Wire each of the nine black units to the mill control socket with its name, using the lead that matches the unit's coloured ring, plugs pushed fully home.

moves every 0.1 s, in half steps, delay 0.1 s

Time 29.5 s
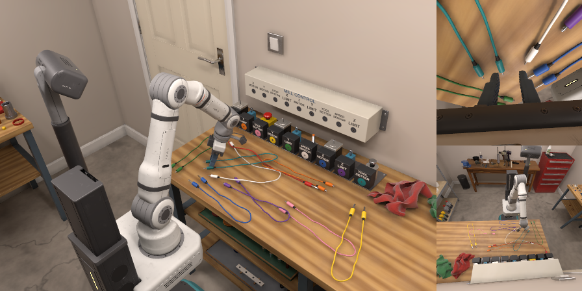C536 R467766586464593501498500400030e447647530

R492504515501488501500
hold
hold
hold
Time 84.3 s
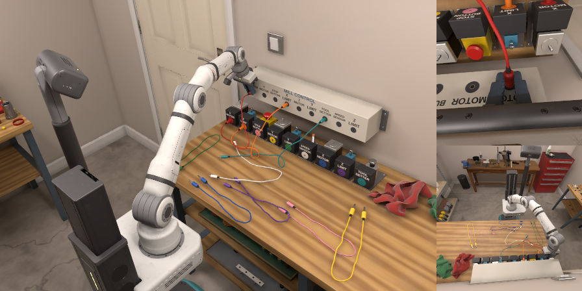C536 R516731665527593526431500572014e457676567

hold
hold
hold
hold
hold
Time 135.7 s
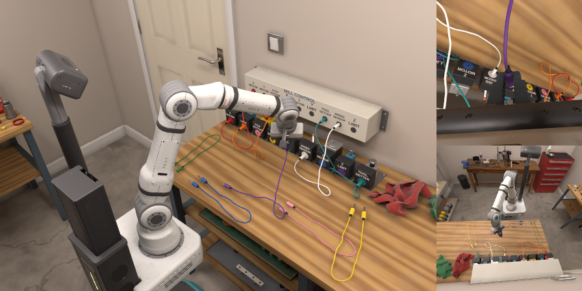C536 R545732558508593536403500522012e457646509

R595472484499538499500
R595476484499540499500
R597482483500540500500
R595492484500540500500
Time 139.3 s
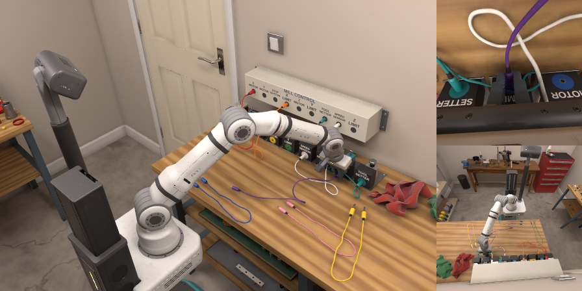C536 R594772558525594524431500572012e498678520

hold
hold
R517500515
R518500516
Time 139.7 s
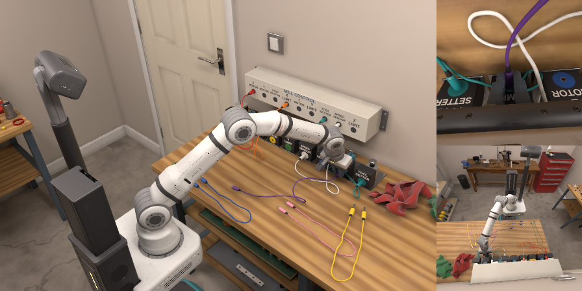C536 R594772559525594524431500572012e498679520

hold
hold
hold
R511500509502500496500
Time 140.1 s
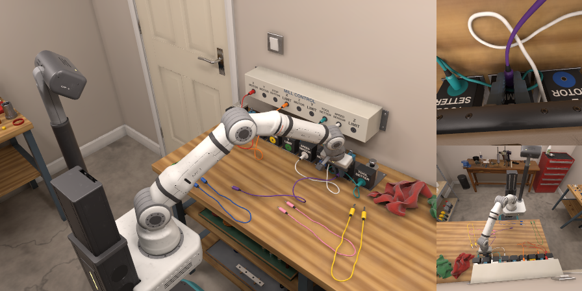C536 R594772559524594523431500572012e499679521

R507500504
R503500500
R499500496501500499500
R497500494
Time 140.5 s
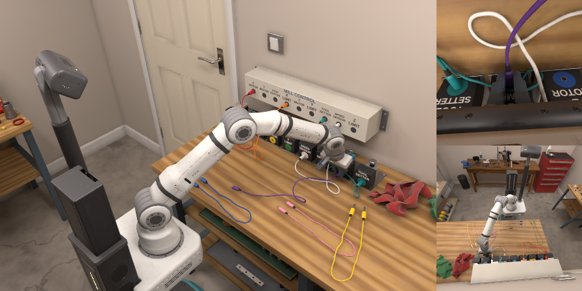C536 R594772559525594523431501572012e498678520

hold
hold
R499500496499502501518
hold
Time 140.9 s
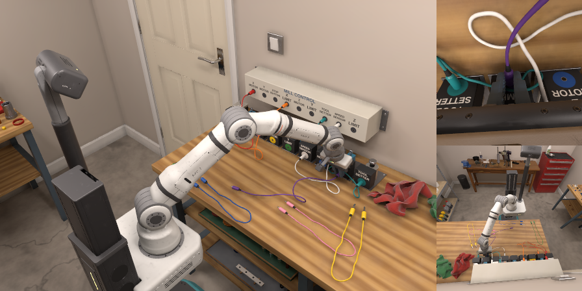C536 R594772559526594524431500572012e498678520

hold
R499500499500500500500
hold
hold
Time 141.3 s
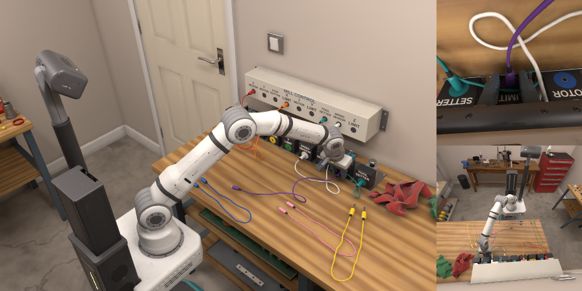C536 R594772558525594524431500573030e498678520

hold
hold
hold
hold
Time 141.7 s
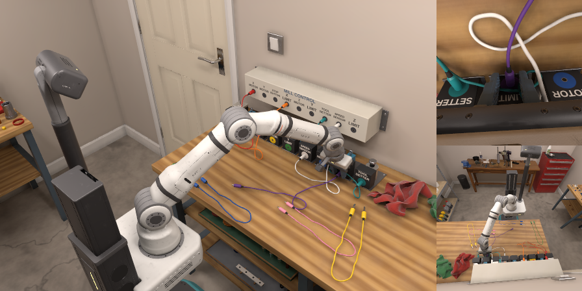C536 R594772558525594524431500573030e498678520

hold
hold
hold
R489478491
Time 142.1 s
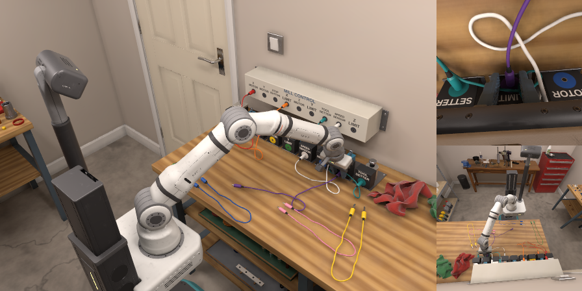C536 R594772558525594524431500573030e498678520

R479454481
R477426478
R482410481
R490394490
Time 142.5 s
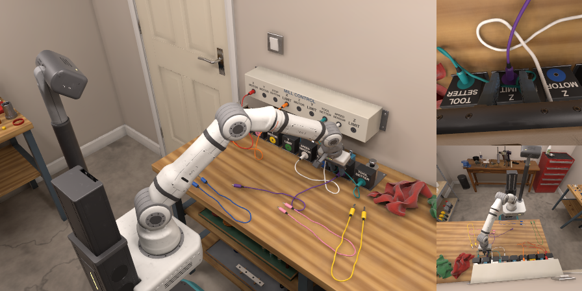C536 R591763555526594524431500573030e493672518

R496388496
R497386500500498500500
R490390501500494500500
R462404503500478500500
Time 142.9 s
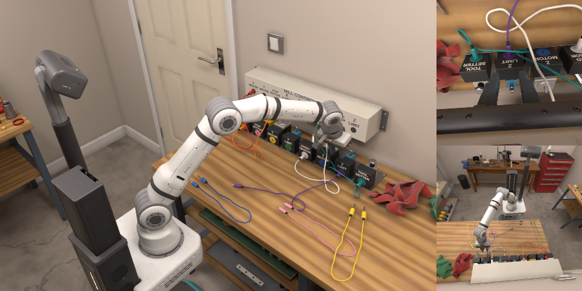C536 R590740554525594524431500572030e487665515

R432428504500460500500
R409462506500446500500
R397490507501438501500
R391512507501436501500
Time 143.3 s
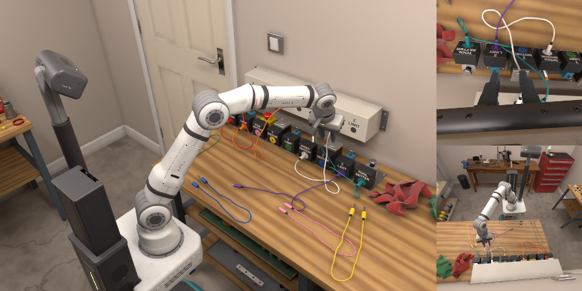C536 R577724555519594529415501552030e477656513

R389524505501436501500
R389532505501436501500
R391538504501434501500
R391540504501434501500
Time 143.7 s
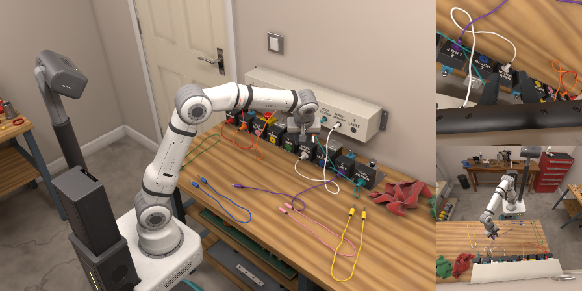C536 R553728556503594535400500507030e465649510

R390542503501436501500
R391542501501436501500
R391542501501436501500
R392544500500436500500
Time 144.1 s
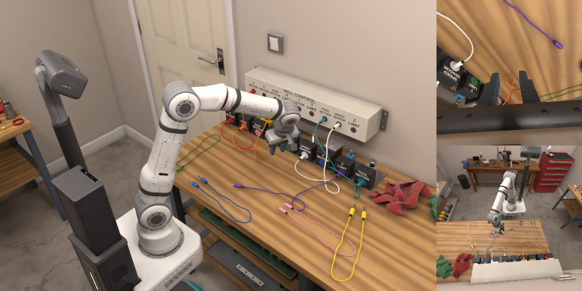C536 R530737557486593533408500460030e457646509

R392546500500436500500
R397552499501438501500
R404558497500442503500
R422570499500454503500
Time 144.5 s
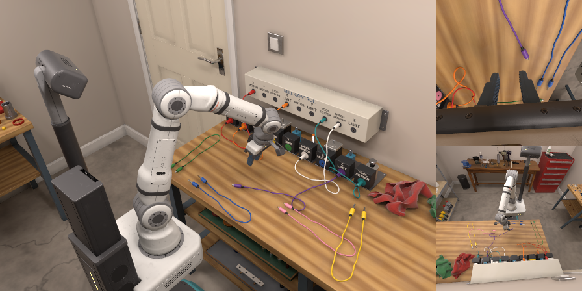C536 R507748557472593523436500423030e451644510

R445578500500466500500
R472570499500482500500
R489550500500492500500
R497526500
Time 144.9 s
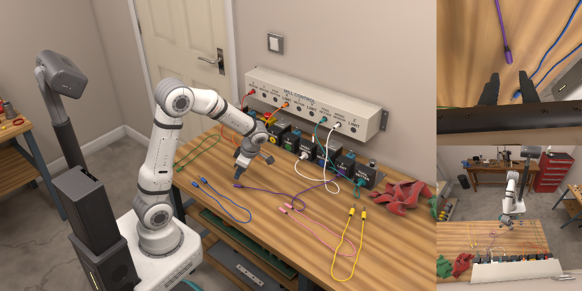C536 R494763557466593515459500409030e454645515

hold
hold
hold
R500512500500494500500
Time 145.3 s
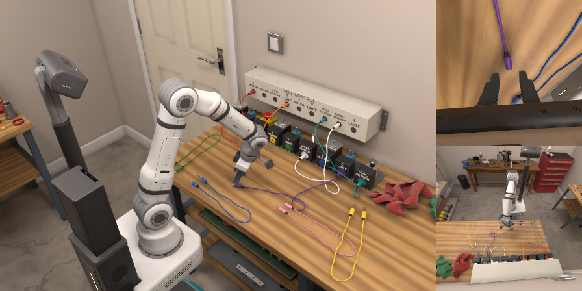C536 R494766557466593515460500408030e455646516

R499526501500490500500
R500536503500490500500
R501536501500492500500
R500530500
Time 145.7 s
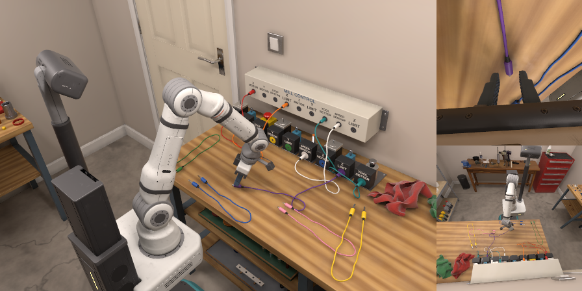C536 R494771557465593513465500406030e459648518

R500524500
hold
R500504500
hold
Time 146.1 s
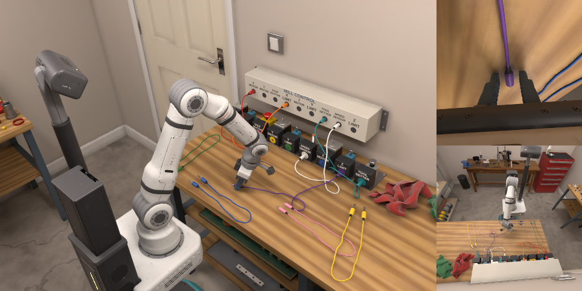C536 R494776557465593512467500406030e462650520

R500500500500500500470
hold
hold
hold
hold
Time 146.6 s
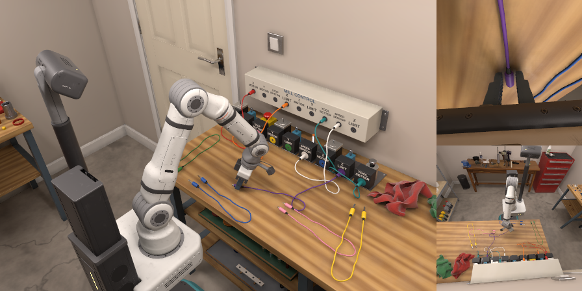C536 R494776557465593512467500406015e462650520

hold
hold
hold
R499476499
R499452499
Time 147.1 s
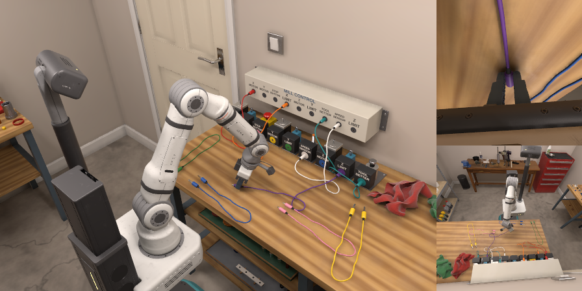C536 R494776557465593512467500406012e462650520

R499426499
R503414500500502500500
R516406502500510500500
R534410504501518501500
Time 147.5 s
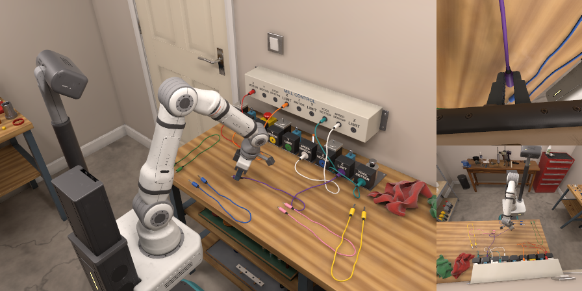C536 R494762557466593512466500406012e453645515

R559424507500532503500
R580440509500546503500
R592450510501554501500
R595452510500556500500
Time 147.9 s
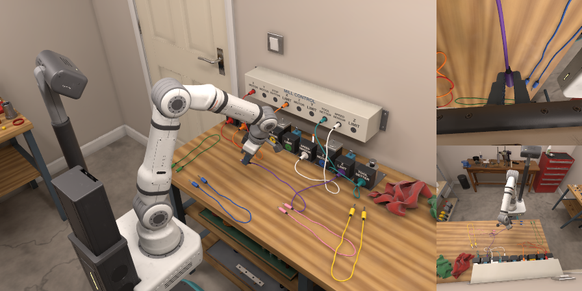C536 R506745559468593520445500416012e451644511

R597452510500556500500
R599456511500554500500
R600458510501556499500
R600462507501558499500
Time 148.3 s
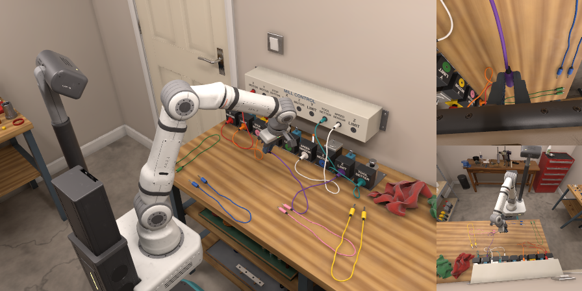C536 R527735561479592532416499445012e458646511

R600466507501558499500
R604472509500558500500
R604480509500558500500
R605484506501558499500
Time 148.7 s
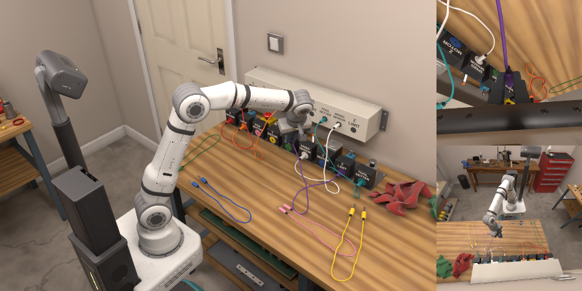C536 R548728562494592538401500485012e466650512

R605488506501560499500
R605488506501560499500
R606490504501560499500
R605490503500558497500
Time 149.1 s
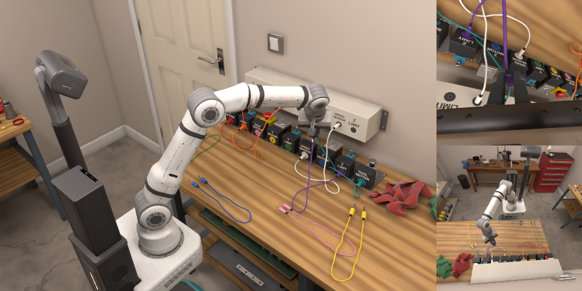C536 R571725563511592538404500529012e476656514

R605492503500558497500
R599498506499556499500
R575522509500540500500
R549542514501520499500
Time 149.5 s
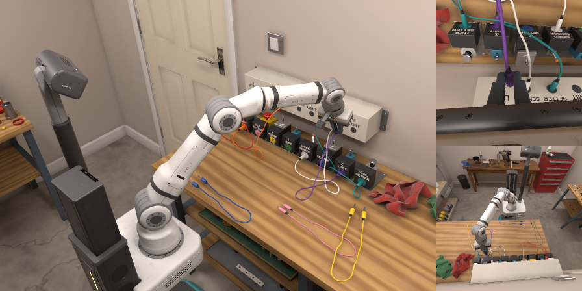C536 R593723564526592530425500566012e489667518

R531538518501508499500
R522524520
R514512515
hold
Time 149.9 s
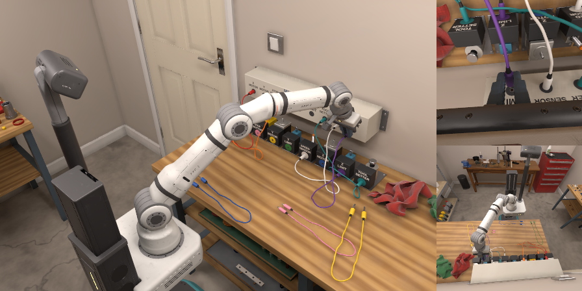C536 R601731568529591528431500573012e496676522

hold
hold
hold
R503500506
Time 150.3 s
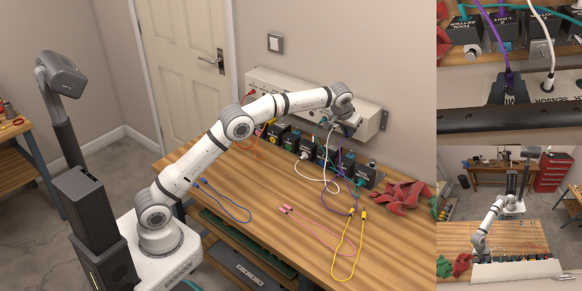C536 R602731568529591528431500573012e496677522

R507500510497500500500
R508500512
R510500510
R510498507
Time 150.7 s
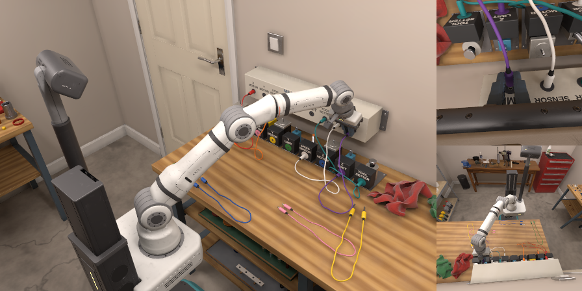C536 R603731570529592527431501573012e498679524

R508498509
R505500509
R504500507501498499500
hold
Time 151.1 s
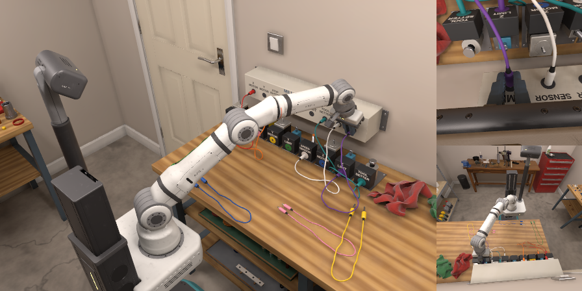C536 R604731571529592526431501573012e500682525

hold
R510502510
R514502515
R515502516
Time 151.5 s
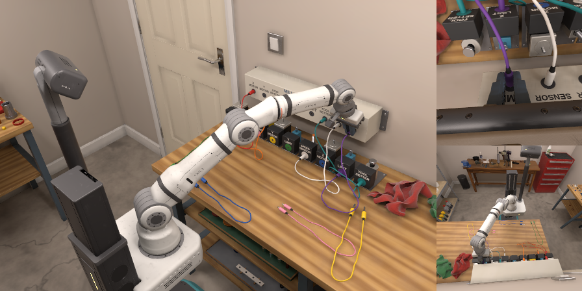C536 R605731571528592526431501572012e500683525

R514502515
hold
R515504516
hold
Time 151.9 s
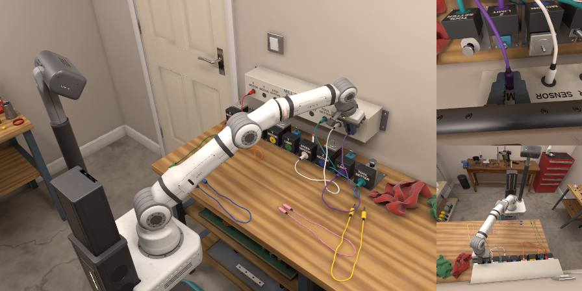C536 R605731572527593526431500572012e503687526

hold
R510504510
R504502507
R499502501
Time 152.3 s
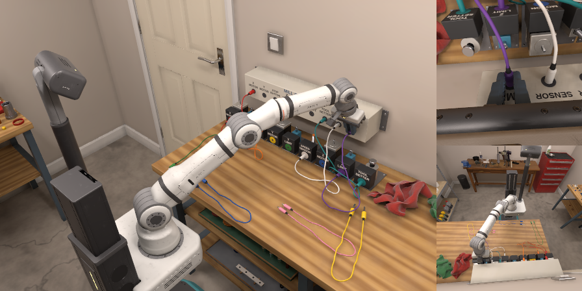C536 R605731572528593526431500572012e502686526

R496502498
R494502497
hold
R494500497
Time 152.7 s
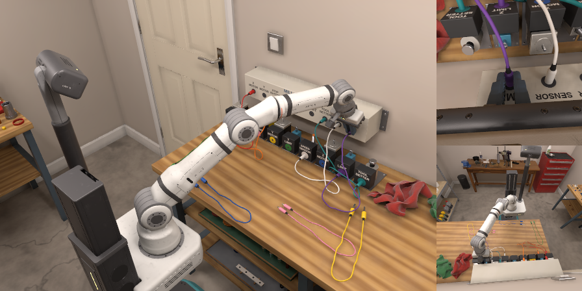C536 R605731572530591527431501572012e500682525

hold
R494500497499500501518
hold
hold
hold
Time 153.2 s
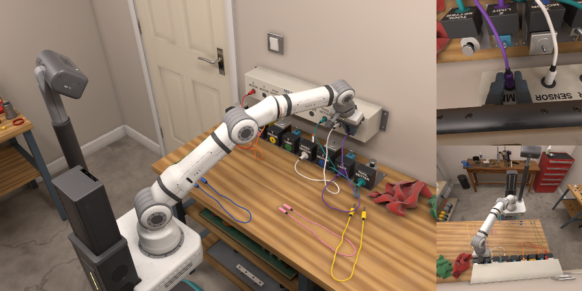C536 R605731572530591527431501572020e499682525

hold
hold
hold
hold
R489482488
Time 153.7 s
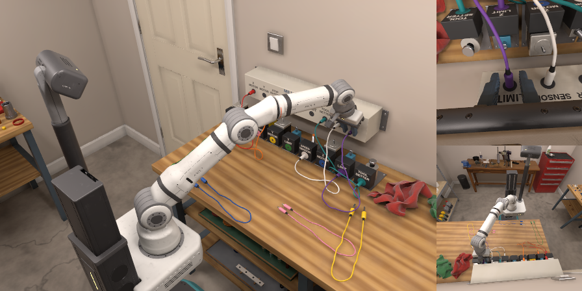C536 R604731571530592527431501572030e499682525

R474464475
R452458455
R437466439500498500500
R423480430501490501500
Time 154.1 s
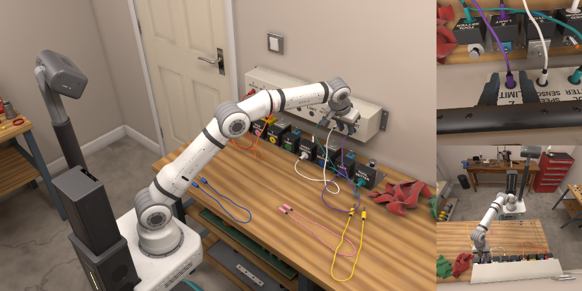C536 R598725565530592527431501572030e493673521

R416494428500478503500
R418504437499458501500
R424508448499442501500
R428516456499436501500
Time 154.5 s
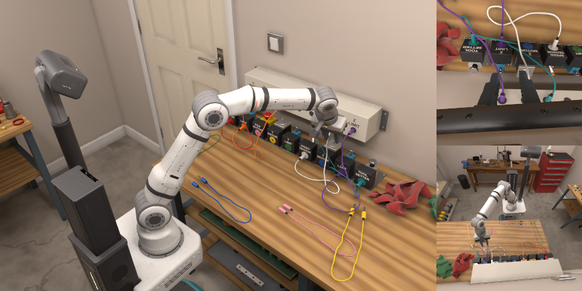C536 R580724551523592533416501555030e478657511

R430526456499436501500
R430536456499436501500
R431540453499436501500
R431544453499436501500
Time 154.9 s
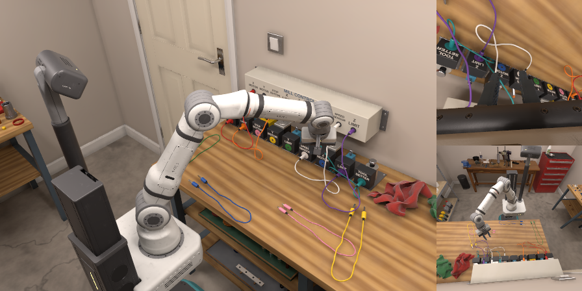C536 R565730541505592538401501511030e473653505

R431544453499436501500
R431546453499434501500
R432552451497436500500
R435562452497438500500
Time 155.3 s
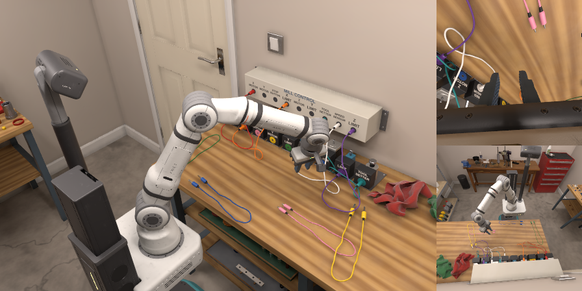C536 R550740531487593535407500464030e471652502

R439574456499444501500
R460588469500462500500
R481592485500480500500
R493576496
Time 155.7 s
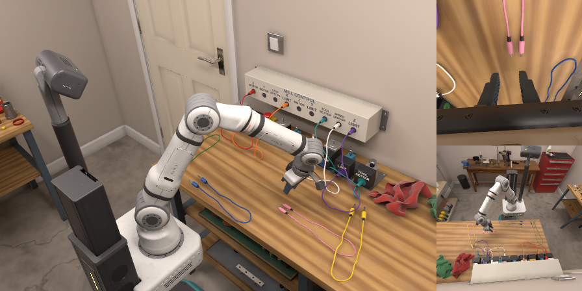C536 R539757523476593528424500435030e473653501

R499552499
R500526500499500499500
hold
R500500500
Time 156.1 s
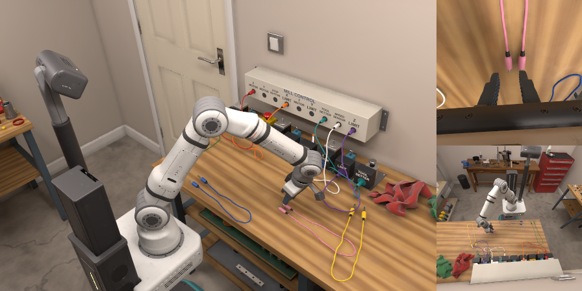C536 R539766522475593527426500433030e478656501

hold
R501500499500500500492
R506506495
R512514489
R516518488500502500500
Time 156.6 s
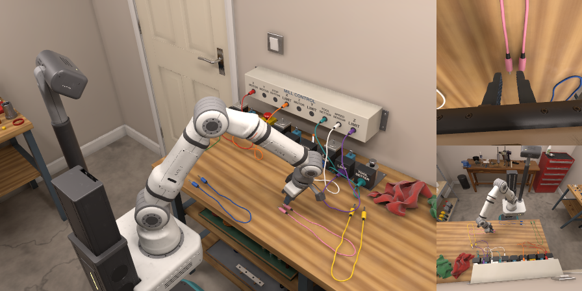C536 R540767522475593527426500433022e479657501

R516518488
R512520489
R507524493
R503526497
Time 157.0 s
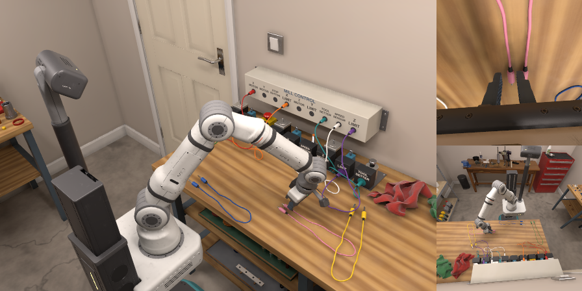C536 R543772519475593527425500434022e483659500

R499524501
R491518508
R487508515
R485502519
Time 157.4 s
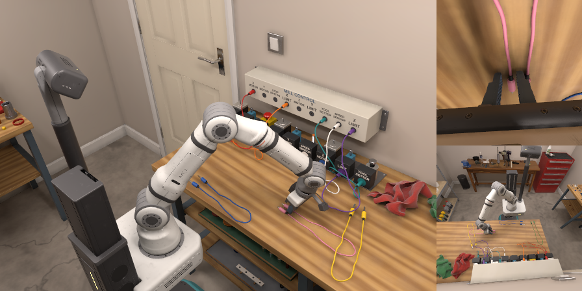C536 R542776520475593527425500434022e485661500

R484500518
R488500511
R496498504
hold
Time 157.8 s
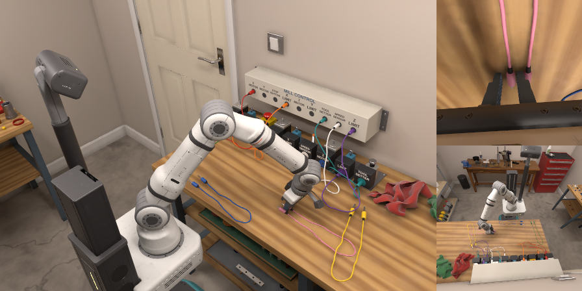C536 R539776523476593527425500434022e484660502

R500500500500500500478
hold
hold
hold
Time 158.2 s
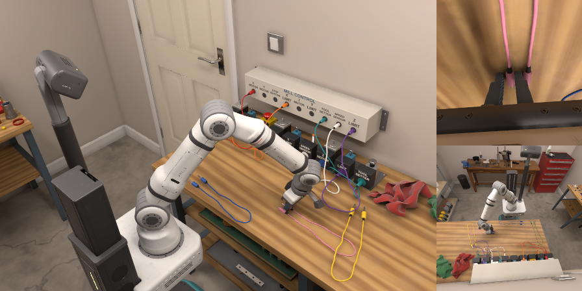C536 R539776523476593527425500434013e483660502

hold
hold
hold
hold
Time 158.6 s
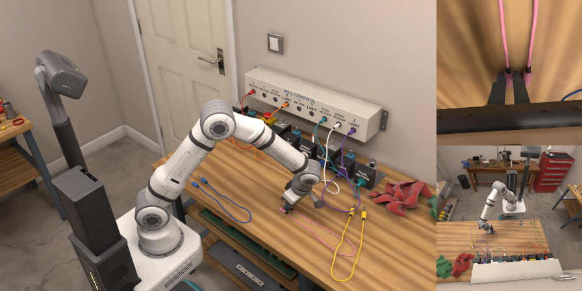C536 R539776523476593527425500434011e483660502

R488484514
R472466529
R455452548
R443448562
